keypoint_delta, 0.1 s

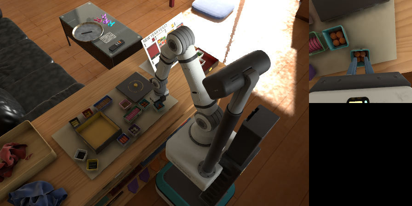R 28 1251 898, 0 100 0, 80 0 60, 21. Base. Camera 1308, 0 81 59, 100 0 0

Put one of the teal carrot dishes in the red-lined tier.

R500506500486500490513500510 B500500500
